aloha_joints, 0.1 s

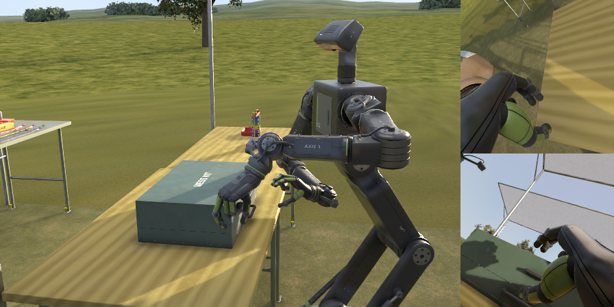R joints 21 26 -113 106 -99 -98 103, 262 -5 101, 93 24 -27, 27 7 96, 70, tips 15 4 125, 24 89 125, 6 89 126, -10 40 66, -22 39 60. L joints 58 80 -60 105 60 -61 43, 489 438 193, 0 0 -100, -98 -22 0, 39, tips 15 -20 124, 23 -74 125, 6 -74 125, -10 -40 66, -21 -39 60. Torso joints 446. Base. Camera 643 1587 668, -13 -96 -24, -99 13 -2
[1.008, 1.392, -1.050, 1.834, 1.047, -1.059, 0.750, 0.41, 0.015, -0.020, 0.124, 0.023, -0.074, 0.125, 0.006, -0.074, 0.125, -0.010, -0.040, 0.066, -0.021, -0.039, 0.060, 0.366, 0.453, -1.964, 1.859, -1.735, -1.713, 1.794, 0.73, 0.015, 0.004, 0.125, 0.024, 0.089, 0.125, 0.006, 0.089, 0.126, -0.010, 0.040, 0.066, -0.022, 0.039, 0.060, 0.446, 0.000, 0.000, 0.000]

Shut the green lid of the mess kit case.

done
